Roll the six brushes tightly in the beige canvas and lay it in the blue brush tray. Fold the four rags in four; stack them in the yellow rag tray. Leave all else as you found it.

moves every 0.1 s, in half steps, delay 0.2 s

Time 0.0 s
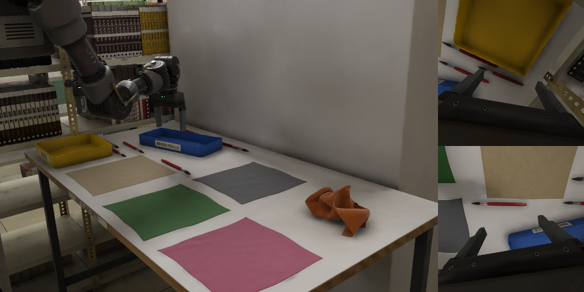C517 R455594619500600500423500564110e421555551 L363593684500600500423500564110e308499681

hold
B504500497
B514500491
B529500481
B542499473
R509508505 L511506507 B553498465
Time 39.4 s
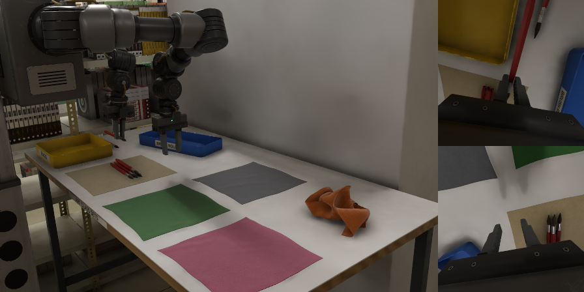C517 R457610597500600500419500441041e493510558 L401610649492600494580510559013e378511700

L532502394
L530502395500502497500
L532502394
L532502394500502497500e576510406
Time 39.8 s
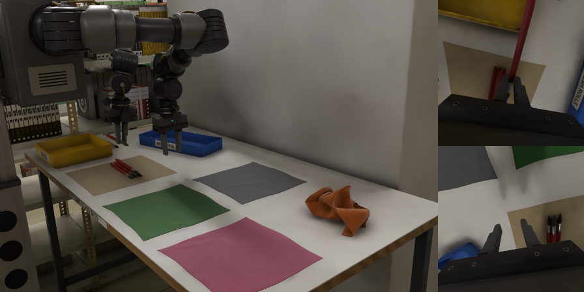C517 R457610597500600500419500441041e493510558 L407609629493600495581509558013e396513687

L533502396
L530506395502502499500
L526522406
L521540423500502497500
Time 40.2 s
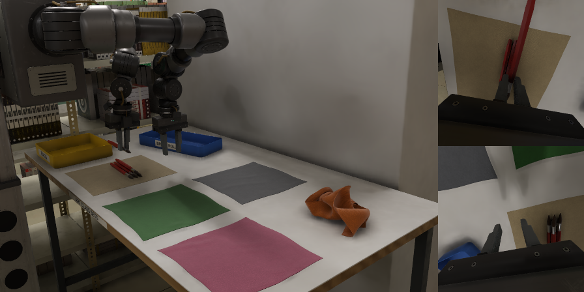C517 R457610597500600500419500441041e493510559 L414610608494600496582508557013e411515669

L513552455
L505548484
L500532500500500500500
hold
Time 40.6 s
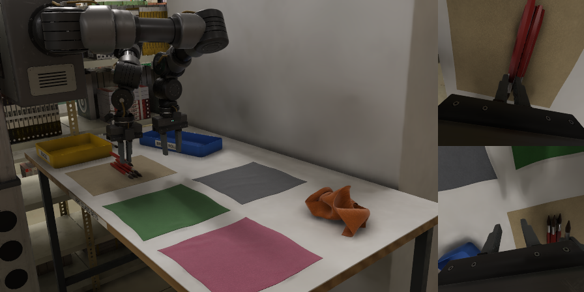C517 R457610596500600500419500441041e493510558 L417618595495600496582507557013e418522653

hold
hold
hold
L501504502
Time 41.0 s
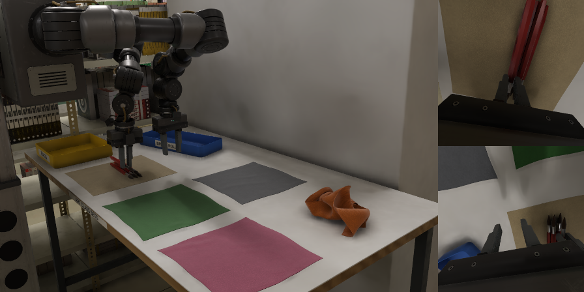C517 R457610597500600500419500441041e493510558 L417620595495600496582507557013e417526653

L501510502
hold
L500504500500500500510
L498500501500500500507
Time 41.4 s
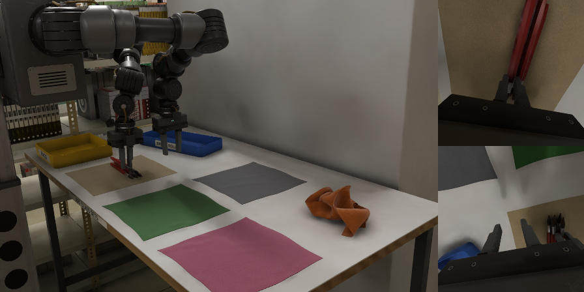C517 R457610597500600500419500441041e493510558 L418622595495600496582507557013e417527653

hold
hold
hold
hold
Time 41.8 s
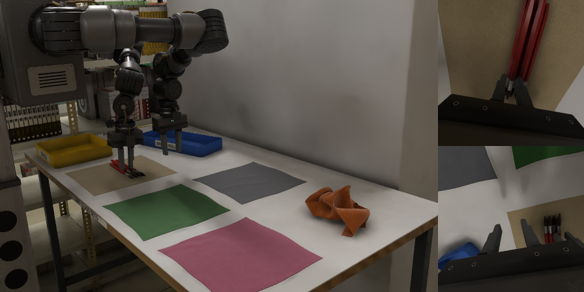C517 R457610597500600500419500441041e493510558 L417622596495600496582507557020e417527653

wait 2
R500494500 L500494500
R500482500e500480500 L500482500e503476498
R500464500e500464500 L499464498e503460498
R500450500e500452500 L499452498e502450499
R499448498e500452500 L499450498e500452500
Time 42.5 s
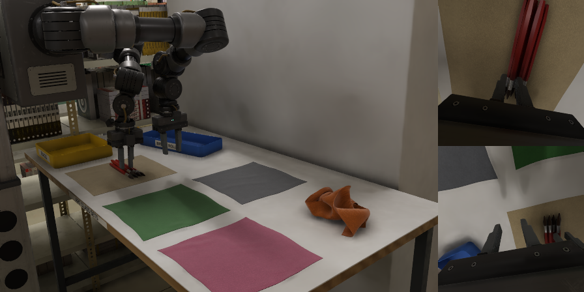C517 R457609597500600500419500441041e493509558 L417620596494600496582507557020e417525653

R500454500e498454501 L500454500e500454500
R500470500e498468501 L500470500e499466498
hold
hold
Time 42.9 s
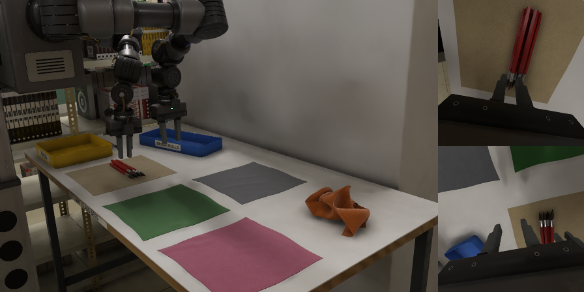C517 R457598597500600500419500441041e493498558 L417610595495600496582507557020e417514652

L500500500
hold
hold
L493500523
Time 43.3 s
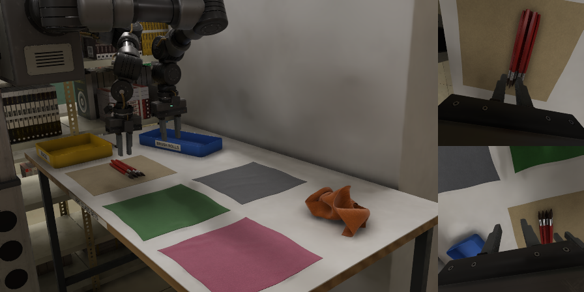C517 R457598597500600500419500441041e493498558 L417609595495600496582507557020e417514652

L487500548503498500503
L480500579506498501500
L475500592507498502500
L470502602507498502500
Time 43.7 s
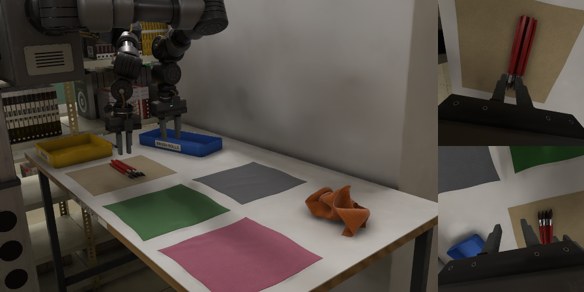C517 R457597596500600500419500441041e493497558 L416609599495600497582506557020e416513656

L469502600507498502500
L472502600507498502500e456480570
L473502602508498501500
L472502600508496501503
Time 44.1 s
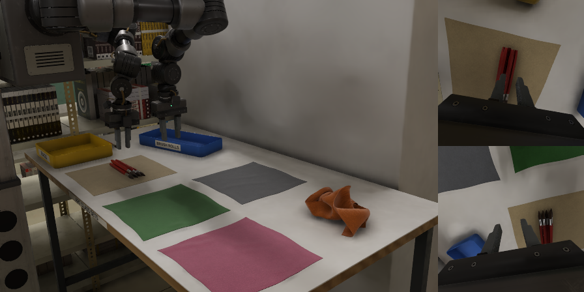C517 R457597597500600500419500441041e493497558 L410610621493600502581505558023e406510674

L470500602
L470500602507498502500
L470502602507498502500
L472502600508498501500
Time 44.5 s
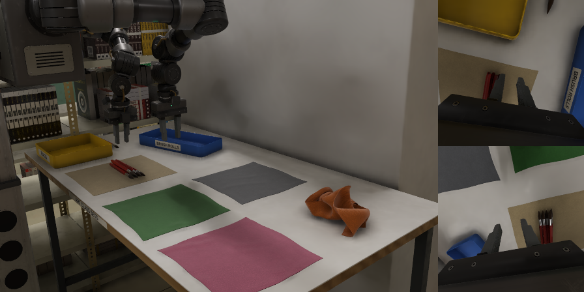C517 R457597596500600500419500441041e493497558 L406610638493600506580503560026e398508684

L472502600508496501500e426496555
L466508597e420506550
L460516592504498502503e420508544
L455526588e411518541
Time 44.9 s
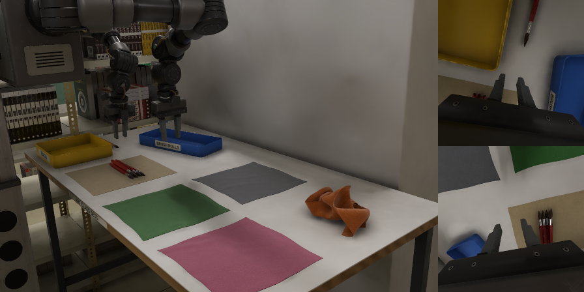C517 R457597597500600500419500441041e493497558 L400610658492599510579500561026e384505695

L451532581e407526537
L456530564
L470522543502500499500
L484512522
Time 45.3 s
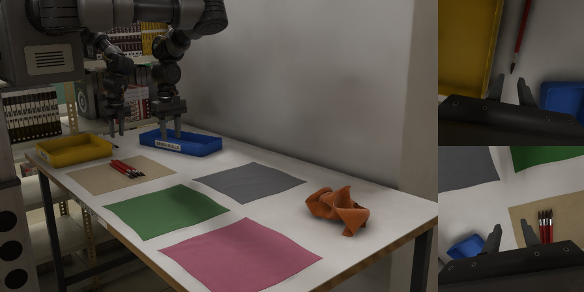C517 R457597597500600500419500441041e493497558 L391615676490599512578500562029e367509704

hold
hold
hold
hold
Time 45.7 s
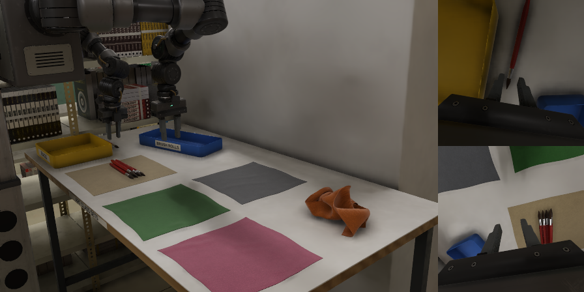C517 R457597597500600500419500441041e493497558 L387618682491599513578499562029e360510706

L495504504500500500497
L492512509500500500496
L487520515
L485524517500502500500
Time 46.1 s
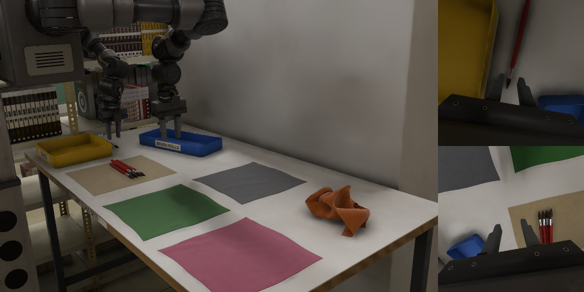C517 R457597597500600500419500441041e493497558 L387618682491599513578499562028e360510706

L487528515
L491530512
L496528505
L500520503
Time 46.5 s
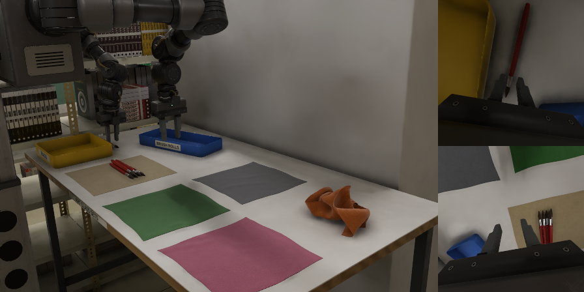C517 R457597597500600500419500441041e493497558 L385623685491599513579500561025e357513706

hold
hold
hold
L500500500500500500495
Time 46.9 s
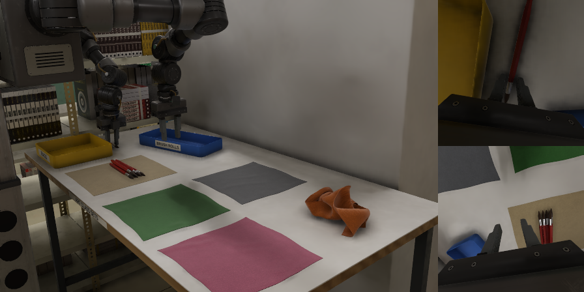C517 R457597597500600500419500441041e493497558 L384627686491599513579500561025e356516706

hold
hold
L499500498500500500495
hold
L500498500500500500495
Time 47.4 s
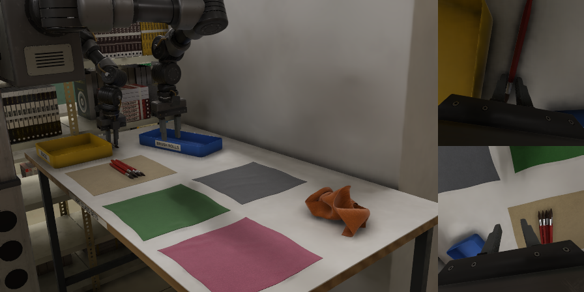C517 R457597597500600500419500441041e493497558 L384627686491599513579499561020e356516706

hold
hold
hold
L500500500500500500496
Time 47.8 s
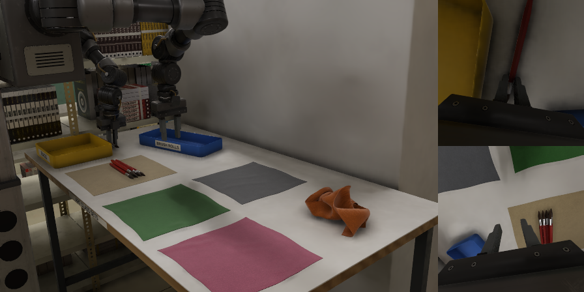C517 R457597597500600500419500441041e493497558 L384627686491599513579499561013e356516706

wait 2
L509478488
L519456475
L533432457
L540426444e558458490
L550440428e578470477
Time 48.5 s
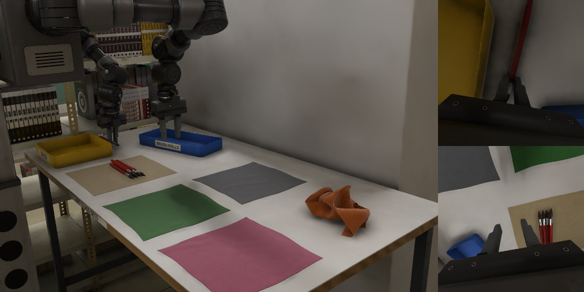C517 R457597597500600500419500441041e493497558 L386623684491599513579499561013e358514706

L555464417e593488463
L557486407e599506451
L559494406
L559498403
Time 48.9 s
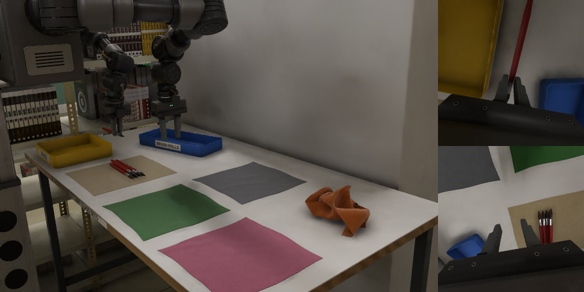C517 R457597597500600500419500441041e493497558 L395612671491599513579499561013e371508702

L559498403e594508429
L559496403e599492418
L559496403e593486415
L550498398
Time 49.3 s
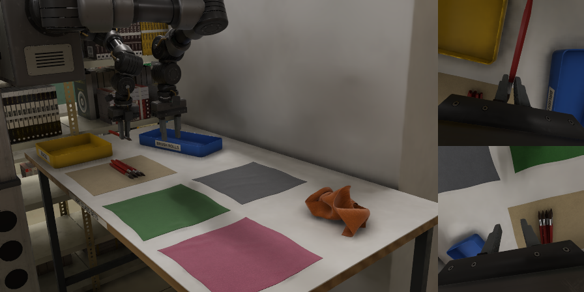C517 R457597597500600500419500441041e493497558 L406611652491599513579500561013e390511689

L539500397
L525500392500502500500e567498407
R498500501 L517502388e566494399
L510502389500504500500e554504400
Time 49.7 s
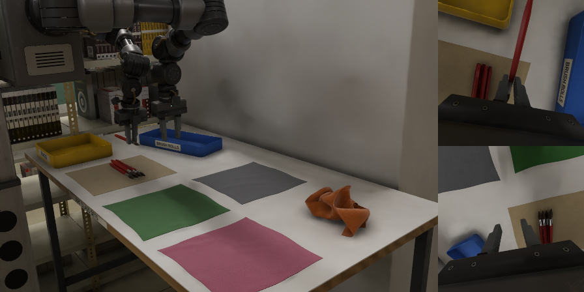C517 R457597596500600500419500441041e493497558 L416610633491599513579500561013e407510673

L509506387e541520403
L508516393e532528404
L508528405500502500500
L503542439
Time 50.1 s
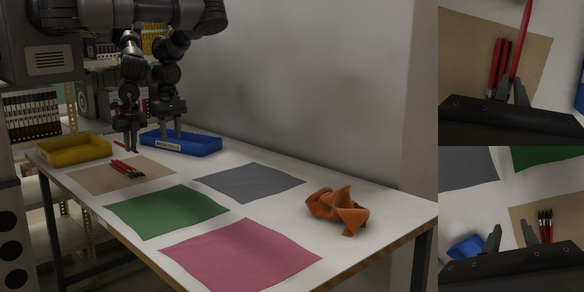C517 R457598597500600500419500441041e493498558 L419611611491599513580500560013e418511653

L502542476e494544476
L500530497499500498500
hold
L500502503
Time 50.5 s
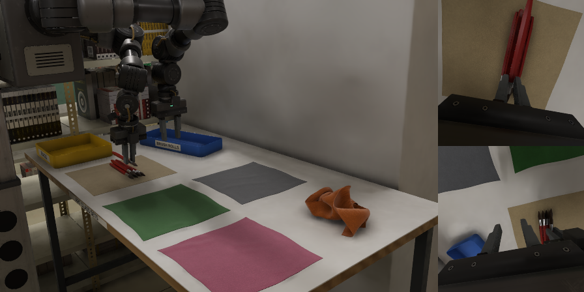C517 R457597596500600500419500441041e493498558 L420618597491599513581500559013e420519640

hold
hold
L499506498
L497510500
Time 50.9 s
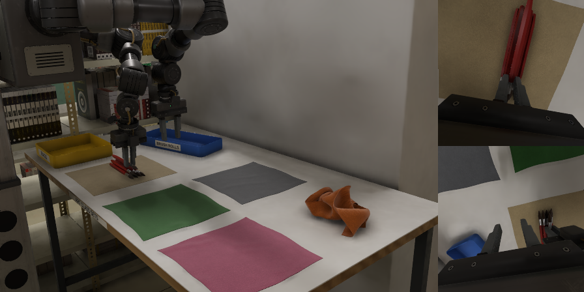C517 R457598597500600500419500441041e493498558 L420620598491599513581500559013e419521640

hold
L500502500500500500510
L502500499500500500507
hold
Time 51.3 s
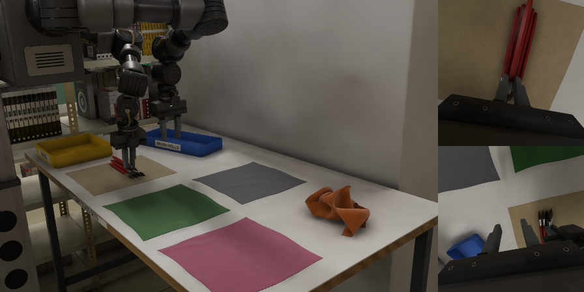C517 R457598597500600500419500441041e493498558 L419621597491599513581500559013e419522640

L500500500
hold
hold
hold
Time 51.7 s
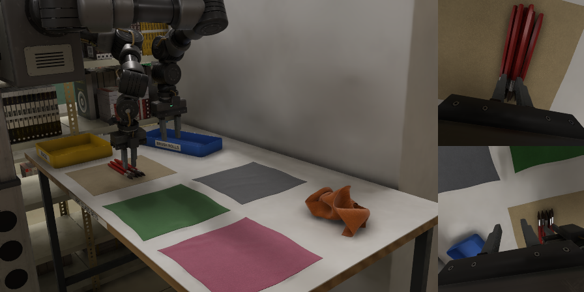C517 R457598597500600500419500441041e493498558 L420621597491599513581500559020e419522640

hold
L498478504
L497456512500500500506
L493452541496500498500
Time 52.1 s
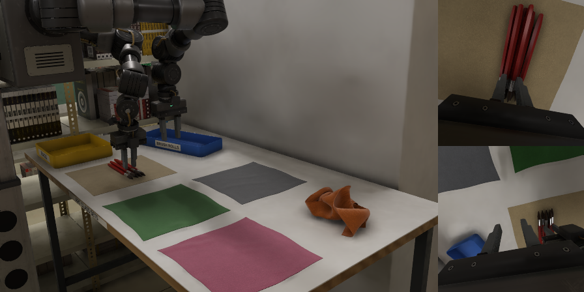C517 R457598597500600500419500441041e493498558 L420621597491599513581500559020e419522640

L489468567491500495513
L484484591488498491500
R498502504 L486494597487500490507
R489512509 L490504594488500491500
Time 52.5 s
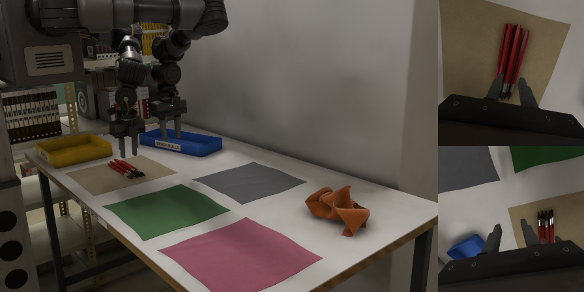C517 R457598596500600500419500441041e493498558 L418613606494599509581500559033e418516650

R480526513 L497512591488500491500e429490608
R469542519 L517530581
R466552524 L534544567496500498500
R461560528500498500500 L540548545
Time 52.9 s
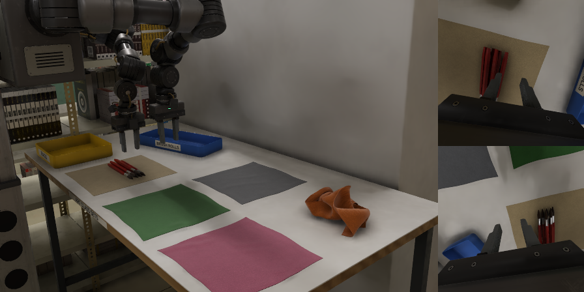C517 R455601598500600500419500441041e492500560 L417614625500600501580500560040e405514673

R464560525 L532536528
R467562523 L518520514
R475564517e468546525
R485554509
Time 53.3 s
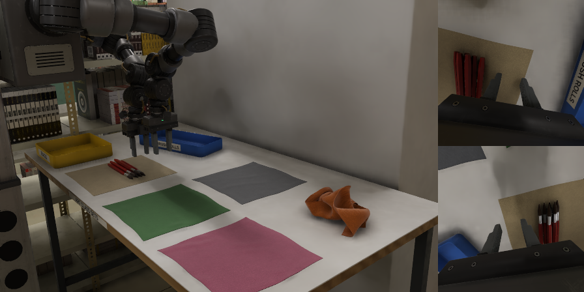C517 R448612604500600500420500440041e486510567 L424623634499600500580501559040e400517678

R492540503
R500522500
hold
hold
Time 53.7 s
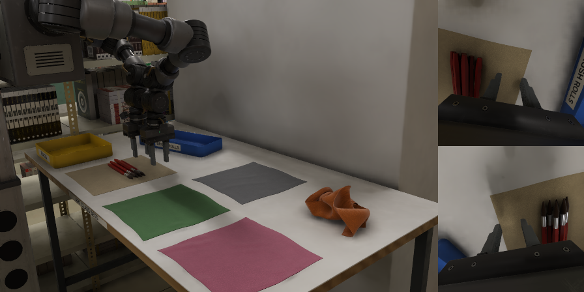C517 R445622605500600500420500440041e481517571 L424623634500600500580500559040e400518678

hold
hold
hold
R500510500 L502510499
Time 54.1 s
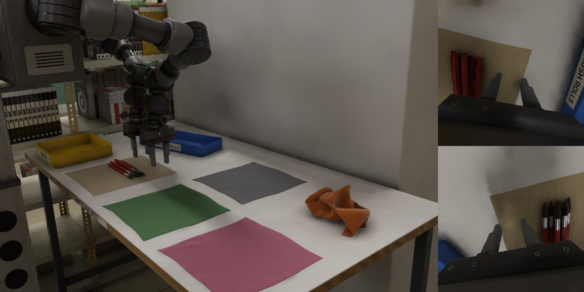C517 R445623605500600500420500440041e481518570 L424623634500600500580500559040e400518678

R500520500 L502520499
R499528498 L499528498
R500526500 L499526498
R500516500 L500518500
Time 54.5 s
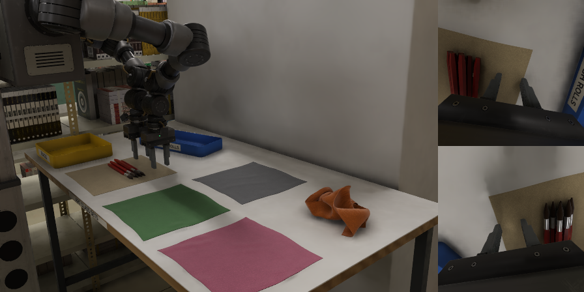C517 R445625605500600500420500440041e480520570 L424625634500600500580500559040e400519677

L500506500
R500504500500500500497
R500504500500500500496
hold
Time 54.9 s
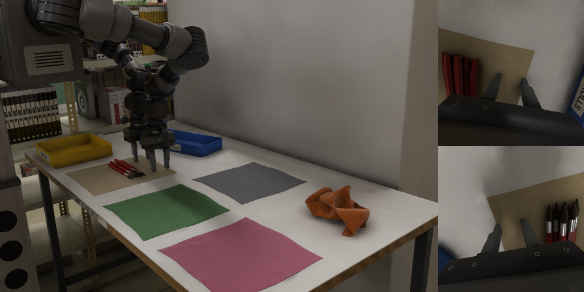C517 R445628605500600500420500440041e479522570 L424627634500600500580500559040e400521676

R500504500500500500503
hold
hold
hold
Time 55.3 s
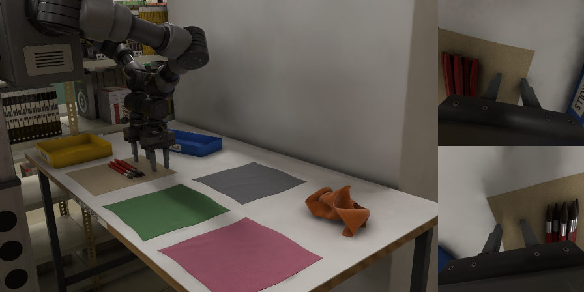C517 R445628606500600500420500440040e479522570 L424627634500600500580500559040e400522676

R499504498500500500495 L497506500500500500495
R498504497 L496506498
R496504495 L495506496498500501495
R496504495 L495506496
R495504496 L493506498500500500495
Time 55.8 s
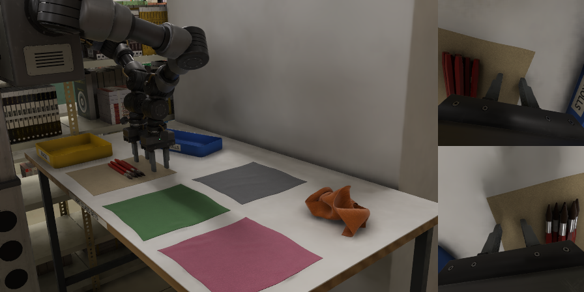C517 R445628605500600500420500440040e479522570 L424627633500600500580499559031e400522676

R495504496500500500495 L492506496
R495504496 L492506496500500500495
R496504495500500500495 L493506498
R496504495 L493506498498500501496
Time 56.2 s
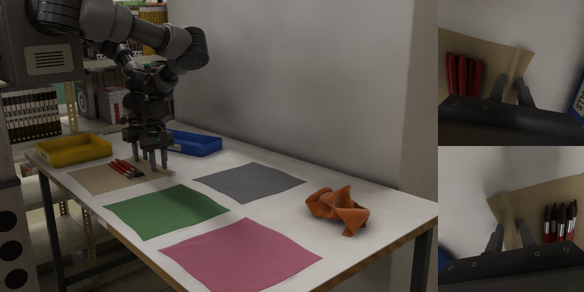C517 R444628605500600500420500440032e479522570 L423627633501600500580499559021e400522676

R496504495500500500495 L493506498
R495504496 L495506496501500502495
R495504496498500501495 L492506496
R494504495 L491506495498500501496
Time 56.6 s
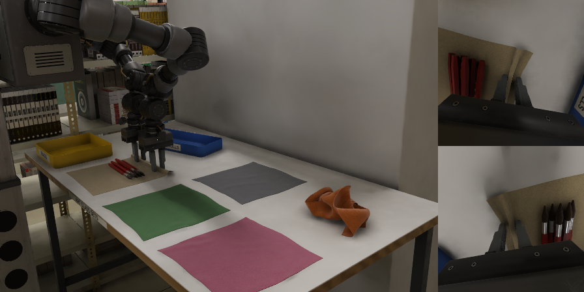C517 R443628604500600501420501440022e479522570 L422627632501600500580500559012e399522677

R494504495500500500495 L491506495
R494504495 L492506496498500501497
R498504497500500500497 L496506498
hold
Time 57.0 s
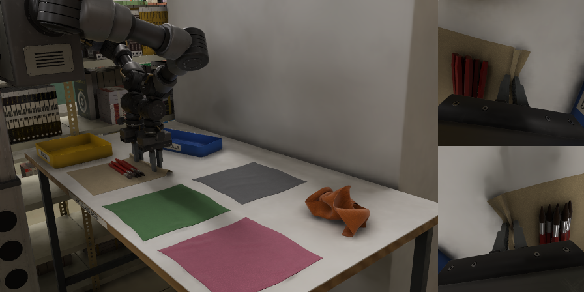C517 R442628603500600500420501440012e479523570 L421627631500600500580500559007e399522677

R502504499498500501497
hold
R502504499500500500497
hold
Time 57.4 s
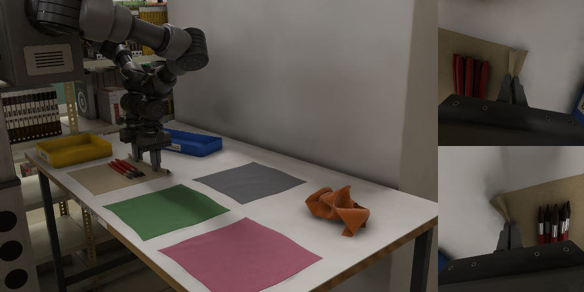C517 R442628603500600500420500440002e479523570 L421627631500600500580500559006e399523676

hold
R499498498501500502504 L497498500499500498500
R498490497504500505500 L496490498495500496500
R496478495508500507500 L495480496492498493500e484484525
